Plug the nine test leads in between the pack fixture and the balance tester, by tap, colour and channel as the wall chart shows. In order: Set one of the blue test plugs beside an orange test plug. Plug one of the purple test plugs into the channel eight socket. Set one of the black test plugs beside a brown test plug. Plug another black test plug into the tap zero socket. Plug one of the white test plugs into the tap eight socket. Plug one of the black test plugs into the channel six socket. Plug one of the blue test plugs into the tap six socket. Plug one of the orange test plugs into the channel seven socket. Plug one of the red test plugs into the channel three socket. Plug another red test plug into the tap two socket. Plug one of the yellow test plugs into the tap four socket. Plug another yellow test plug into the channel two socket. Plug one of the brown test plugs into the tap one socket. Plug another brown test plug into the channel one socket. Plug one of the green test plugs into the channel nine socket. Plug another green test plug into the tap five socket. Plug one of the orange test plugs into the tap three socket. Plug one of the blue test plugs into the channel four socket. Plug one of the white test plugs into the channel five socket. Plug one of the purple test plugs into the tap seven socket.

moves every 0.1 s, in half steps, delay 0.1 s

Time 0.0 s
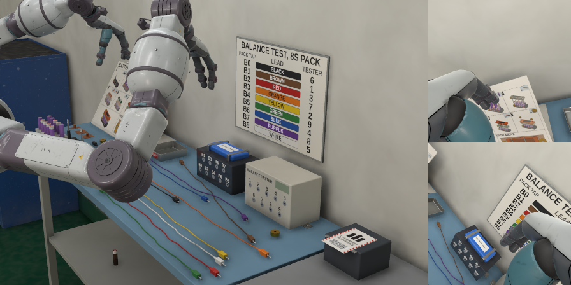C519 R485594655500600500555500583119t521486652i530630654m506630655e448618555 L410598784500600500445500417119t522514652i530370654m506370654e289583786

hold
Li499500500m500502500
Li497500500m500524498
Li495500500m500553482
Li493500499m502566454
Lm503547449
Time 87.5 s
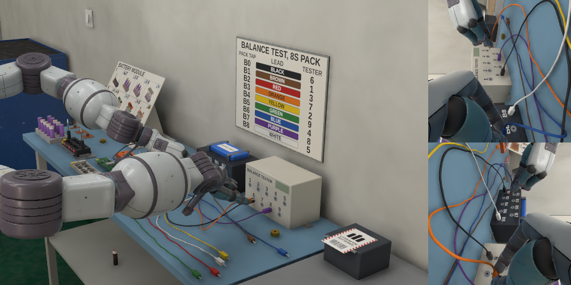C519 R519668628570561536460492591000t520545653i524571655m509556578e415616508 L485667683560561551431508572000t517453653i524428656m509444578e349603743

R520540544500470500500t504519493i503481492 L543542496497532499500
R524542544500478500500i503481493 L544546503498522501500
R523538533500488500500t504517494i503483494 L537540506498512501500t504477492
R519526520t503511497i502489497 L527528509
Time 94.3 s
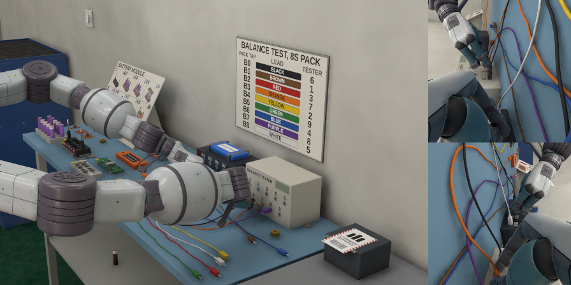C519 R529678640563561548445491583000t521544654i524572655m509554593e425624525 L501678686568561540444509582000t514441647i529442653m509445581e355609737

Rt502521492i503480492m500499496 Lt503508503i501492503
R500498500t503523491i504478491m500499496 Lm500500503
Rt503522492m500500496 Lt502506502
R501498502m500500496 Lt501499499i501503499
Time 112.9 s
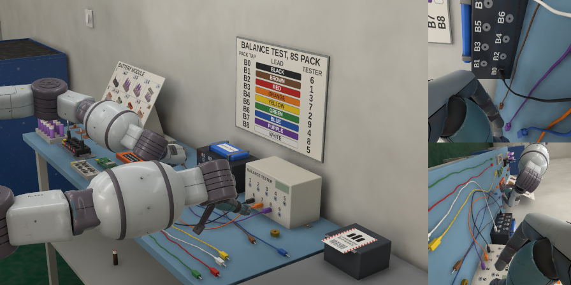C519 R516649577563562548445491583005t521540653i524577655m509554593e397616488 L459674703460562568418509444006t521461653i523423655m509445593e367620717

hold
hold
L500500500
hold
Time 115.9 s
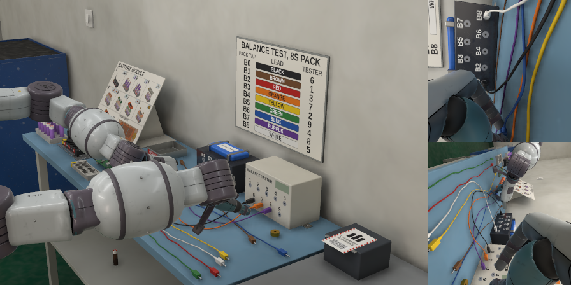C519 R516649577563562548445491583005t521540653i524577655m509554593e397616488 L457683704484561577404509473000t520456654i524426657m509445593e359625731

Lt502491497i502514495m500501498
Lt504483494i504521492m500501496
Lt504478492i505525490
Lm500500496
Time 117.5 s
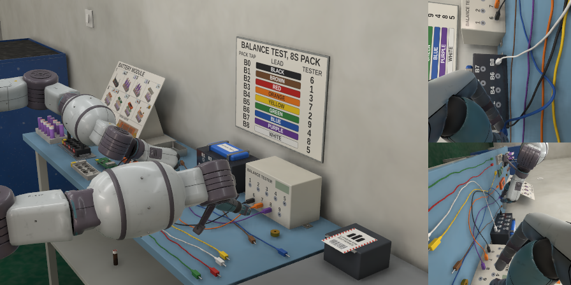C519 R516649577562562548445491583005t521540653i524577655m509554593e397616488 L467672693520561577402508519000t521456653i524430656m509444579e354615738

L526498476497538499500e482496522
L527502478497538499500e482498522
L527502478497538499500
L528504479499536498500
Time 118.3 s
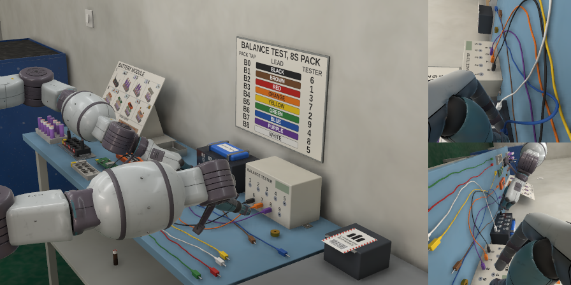C519 R516649577563562548445491583005t521540653i524577655m509554593e397616488 L482674683556561556425508566000t521456653i525430656m509444578e349614744

L543512492497538499500
L547514499497532499500
L549516505499526498500
L543514510500518500500
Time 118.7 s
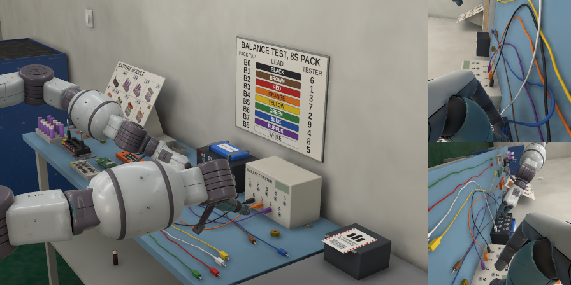C519 R516649577563562548445491583005t521540653i524577655m509554593e397616488 L493677681568561540444508582000t521456653i525430656m509444578e350613742

L533510513
L518504509
L506502504t505480493i503518493
Lt504486496i501512496
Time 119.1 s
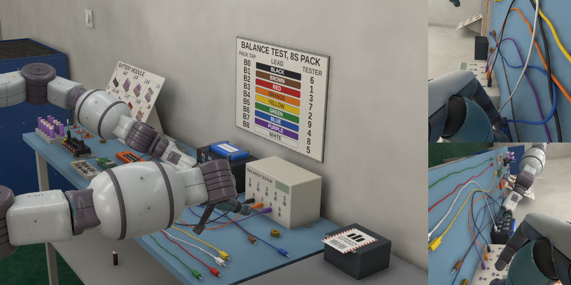C519 R516649577563562548445491583005t521540653i524577655m509554593e397616488 L496678683569562539445508583000t521456653i525430656m509444578e352611740

Lt504489497i501510497
Lt504488497
L500500500499500498500
L504500503502500495500
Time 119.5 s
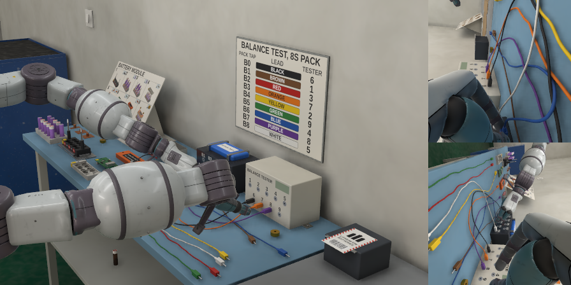C519 R516649577563562548445491583005t521540653i524577655m509554593e397616488 L496678683569561539445509583000t522455654i524428656m509444578e352612740

L507498505505500493500
L510498506
L510498506501500497500
L509500504
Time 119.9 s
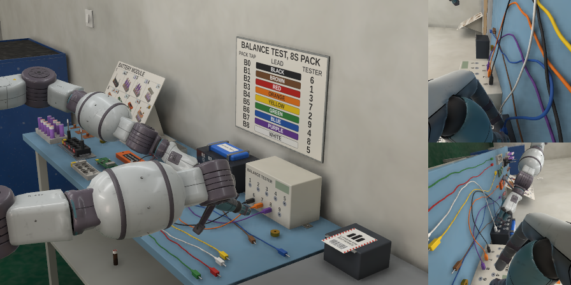C519 R516649577562562548445491583005t521540653i524577655m509554593e397616488 L498677684571558540445509583000t522455654i524428656m509444578e352615740

L509502504
hold
Lt502486495i502514495
Lt502484495i502516495
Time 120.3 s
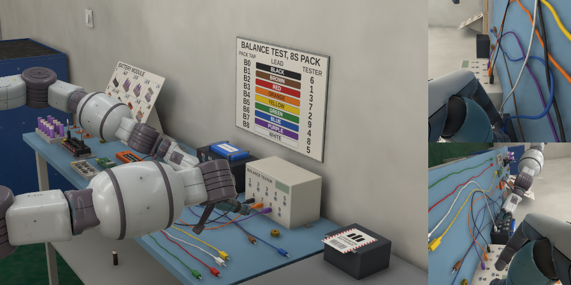C519 R516649577563562548445491583005t521540653i524577655m509554593e397616488 L499677684571558540446509583000t522455654i524428656m509444578e352615740

Lt502482494i503518494
L504502503t503478492i504522492
L505504506t504476491i505525490
L507504510
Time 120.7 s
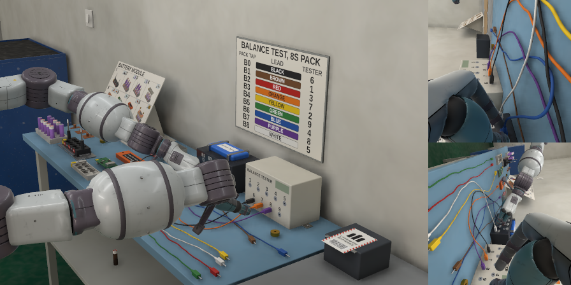C519 R516649577563562548445491583005t521540653i524577655m509554593e397616488 L499677684571558540446509583000t522454653i527429656m509444578e353615740

L509504509
Li496526489
L508506503
L508506503
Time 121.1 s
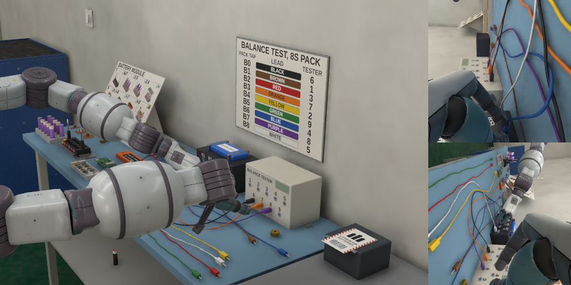C519 R516649577563562548445491583005t521540653i524577655m509554593e397616488 L500678685571558540445509583000t520453652i526428656m509444578e353615739

L509504509t507478492i502526490
L511504513
L513506513
L517506516
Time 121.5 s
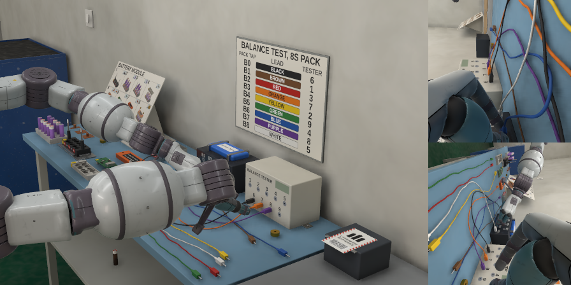C519 R515649577563562548445491583005t521540653i524577655m509554593e397616488 L500678685571558540446509584000t521454653i524429656m509444578e353615739

L518506518t503478492i505526489
L519508520
L519508520
hold
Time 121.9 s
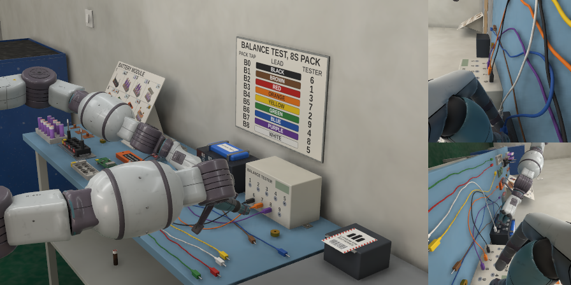C519 R515649577563562548445491583005t521540653i524577655m509554593e397616488 L501677685571558540446509584000t522455653i524430655m509444578e353614738

L513508513
L506506508
L503504505
L502502504
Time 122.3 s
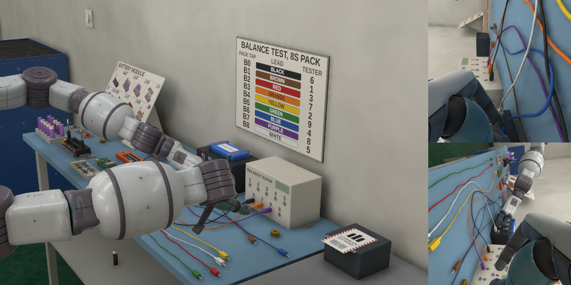C519 R516649577563562548445491583005t521540653i524577655m509554593e397616488 L501677686571558540446509583000t521455653i525430655m509444578e353614739

L499502503
L498502501
L497502499
hold
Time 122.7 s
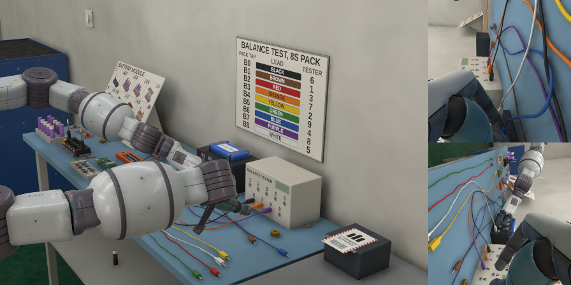C519 R516649577562562548445491583005t521540653i524577655m509554593e397616488 L501678686571558540445509583000t520455653i525430655m509444578e353615739

Lt504478493i504522491
Lt504476492i504525490
Lt504481494i503520493
Lt501493498i499509497
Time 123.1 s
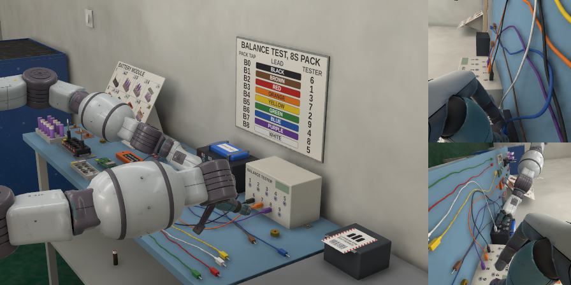C519 R516649577563562548445491583005t521540653i524577655m509554593e397616488 L501677686571558540445509583000t520454653i530429656m509444578e353615739

Lt500502500i496501499
Lt500502500i498500499
Lt501502500
Lt501501500i499500500
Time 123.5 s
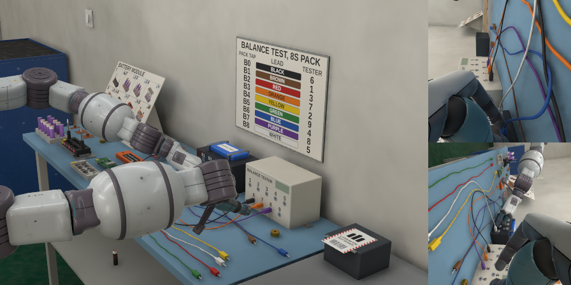C519 R516649577563562548445491583005t521540653i524577655m509554593e397616488 L501678686571558540445509583001t519457653i526428656m509444578e353615739

Lt502503500i499498500
Lt502505500i498494499m500501504
Li498494499m500500507
Lt501501500i499497499m500500507
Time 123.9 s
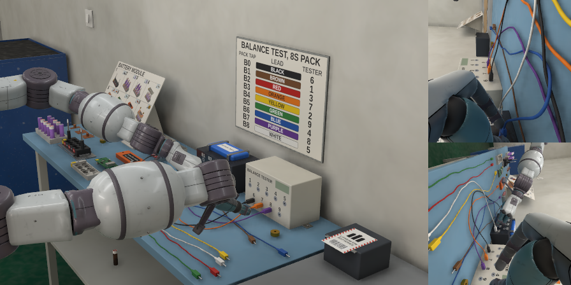C519 R516649577563562548445491583005t521540653i524577655m509554593e397616488 L501678686571558540446509583007t521462653i524423655m509445582e353615739

Lm500503506
Li500502500m500502505
L498498501m500501505
R497500499500504500500 L492490497m499498504e497486504
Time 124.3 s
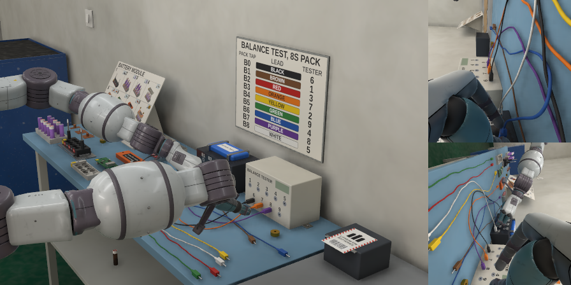C519 R516649577563562548445491583005t521540653i524577655m509554593e397616488 L500678686571558540445509583005t521461653i524423655m509447590e353615739

R495500498500510500500 L480478492m500499503
R489502496500520500500 L454462483500496500500m500499502
R484504495500530500500 L429452479500490500500m500500501
R479504495501536497500 L419458480500480500500e471490532
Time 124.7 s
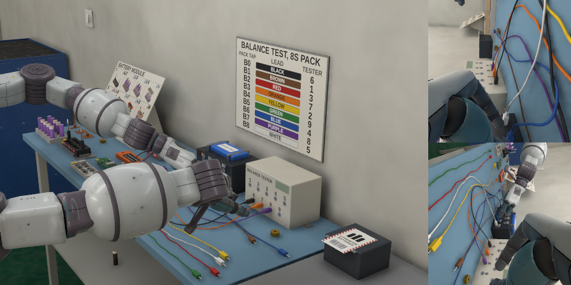C519 R515650576568562538457491590005t521540653i524577655m509554593e391617483 L492671683570558542443509582006t521461653i524424655m509446593e348611745

R479504495501538497500 L423470485499468503500
R483508493500536500500 L430480486499462503500
R486510494500536500500 L433486487500460500500
R485510496502536499500 L433490491500460500500e512500487
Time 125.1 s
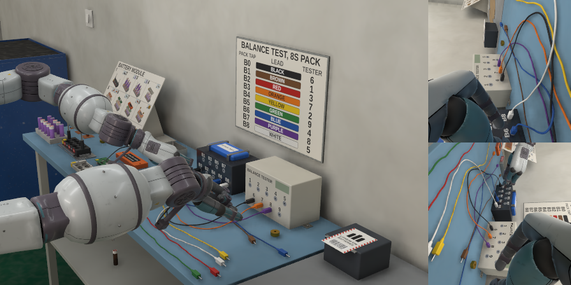C519 R511652573577562515487492599005t521540653i524577655m509554593e383618477 L474665680555559559422510562006t521461653i524424655m509446593e346612747

R484508499501536497500 L434494493501460502500
R485508496499536498500 L438494493501460502500
R486510498500534500500 L443498493501460502500
R487512497500534500500 L445500494501460502500e524498472
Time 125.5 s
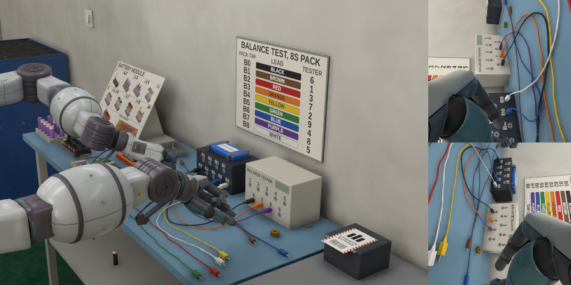C519 R508653572578562498509492599005t521540653i524577655m509554593e379618475 L461664680539559570410511542006t521461653i524424655m509446593e349612744

R489514496500534500500e497512499 L445502496501460502500e525496470
R489512496499534498500 L445502496501460502500e529500463
R489510496499536498500 L445504496501458502500e529508463
R489516496500538500500 L447506497501458502500e529512463
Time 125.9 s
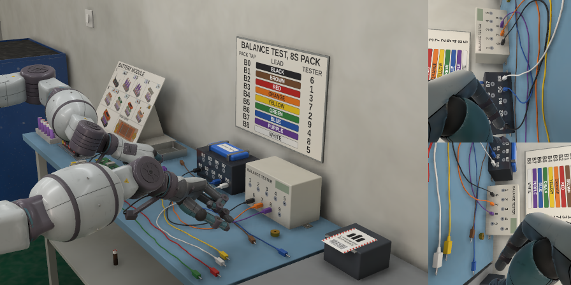C519 R505657570575562476537492592005t521540653i524577655m509554593e379620475 L447664680516560578401511511006t521461653i524424655m509446593e354612738

R491516496500538500500 L448508499501458502500e527516464
R491518496499538498500 L449508501499458503500e525518465
R491516496499538498500 L451508500499458503500e523508466
R489520496498538501500 L453512499500458504500e527452455
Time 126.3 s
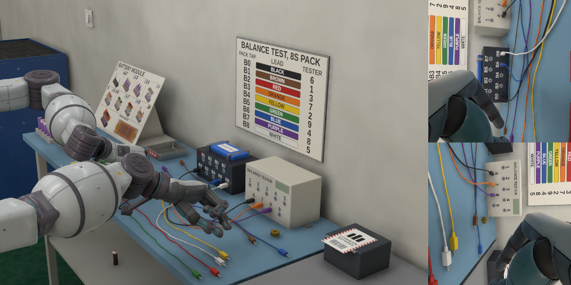C519 R504660568567562459558491581005t521540653i524577655m509554593e384619478 L437666680495562579402510486006t521461653i524424655m509446593e358615732

R491520496498538501500 L455514500502458504500e530394438
R492524493497538499500 L459514503501458502500e524378432
R492528493497538499500 L462516504498458501500e521400434
R490536494498530501500 L469518504498460501500e515430441
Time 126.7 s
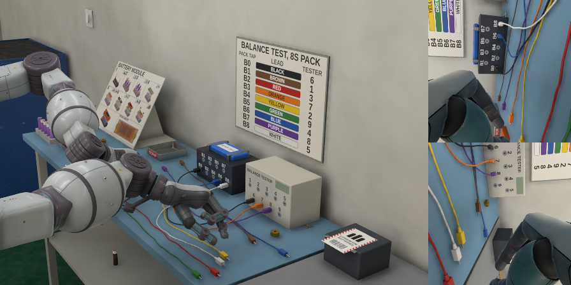C519 R501666566552561441579491560005t521540653i524577655m509554593e392618484 L425669681470561573411510455006t521461653i524424655m509446593e363594720

R487550493498520501500 L476522505499464503500e515462450
R489548492498512501500 L487520504498474501500e512482465
R493538495 L494520501498486501500e507498483
R496522497 L496516502498494501500
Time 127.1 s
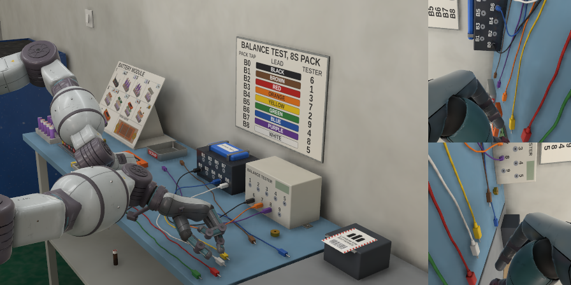C519 R499674565547561437583491555005t521540653i524577655m509554593e395619486 L422673681459561567419509442006t521461653i524424655m509446593e365589713

hold
R500502500
hold
hold
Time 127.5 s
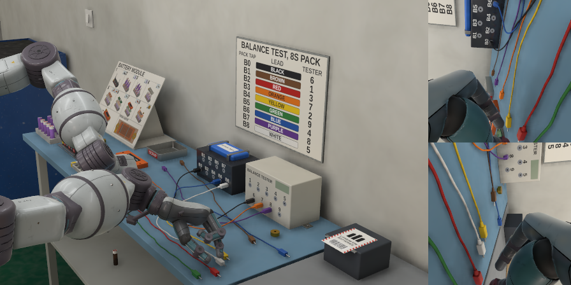C519 R499675565547561437583492554005t521540653i524577655m509554593e395619486 L422674681458562566420509441006t521461653i524424655m509446593e365590713

hold
R502512499 L499514503500502500500
R503524496500498500500 L499526503500504500500e504522507
R503530496 L499532503e504530504
R502528499 L500528500e505528502
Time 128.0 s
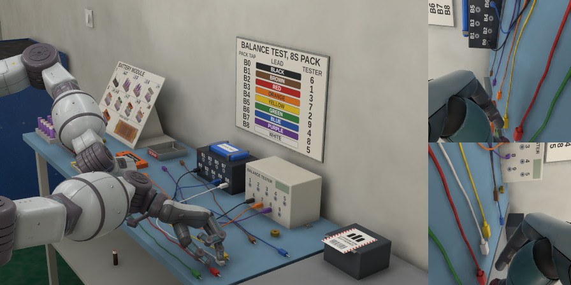C519 R499679564548561437583492555005t521540653i524577655m509554593e396619487 L422678682459562567419508442006t521461653i524424655m509446593e366593714

R500524500 L500524500
R499520498 L500520500
R500514500 L500516500
R500514500 L497514499
